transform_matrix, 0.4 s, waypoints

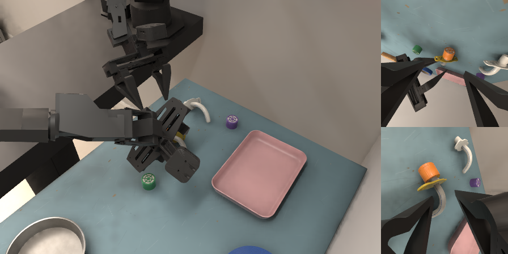R 441 89 861, 6 66 -75, 23 72 65, 36. L 351 122 907, 66 -29 -69, 22 96 -18, 66. Camera 716 -282 1391, -38 57 -73, 83 56 1
right matrix: -0.971 0.234 0.056 0.441 0.212 0.723 0.658 0.089 0.113 0.650 -0.751 0.861; gripper: 0.036
left matrix: -0.715 0.222 0.663 0.351 0.033 0.958 -0.286 0.122 -0.698 -0.183 -0.692 0.907; gripper: 0.066

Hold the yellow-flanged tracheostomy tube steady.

right matrix: -0.971 0.233 0.058 0.442 0.213 0.722 0.658 0.097 0.112 0.651 -0.751 0.850
left matrix: -0.715 0.222 0.663 0.351 0.032 0.958 -0.285 0.122 -0.698 -0.183 -0.692 0.907
